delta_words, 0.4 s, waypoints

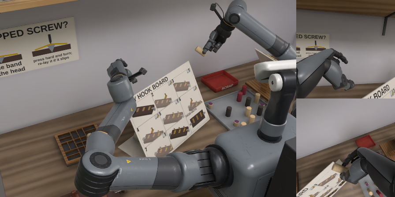R 256 712 1307, -57 69 -44, 15 62 77, 9, tips 17 28 124, 25 62 125, 6 45 64, -14 43 57. L -68 700 1108, 35 65 68, 61 39 -69, 39, tips 17 -9 124, 27 -83 125, 6 -44 75, -13 -40 66. Base. Camera 1793, 1 60 80, 100 -1 0

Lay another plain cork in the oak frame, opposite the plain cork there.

R left 82 up 46 near 33 tipnear 13 ccw 5 tipleft 20 close 9t502511497i499489496m500500500r500500500 L right 100 up 51 away 40 tipaway 23 tipright 5 open 1t500500500i500500500m500500499r500499499
